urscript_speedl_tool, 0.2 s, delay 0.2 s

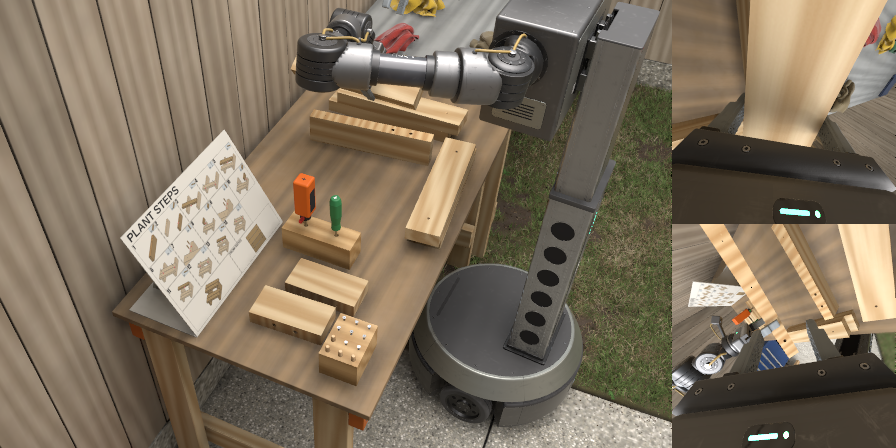R 157 932 1802, -28 81 -52, 61 57 56, 60. L 111 1055 1632, 29 82 49, 38 -57 72, 89. Base. Camera 1338, 0 70 72, 100 0 0

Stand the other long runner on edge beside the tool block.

speedl(in_tool([0.025, -0.094, 0.020, 0.18, 0.02, -0.37]), a=5) # right
rq_move(117) # right
speedl(in_tool([0.003, 0.151, -0.046, -0.19, 0.02, 0.02]), a=5) # left
rq_move(86) # left
set_base([0.000, 0.000, 0.00])
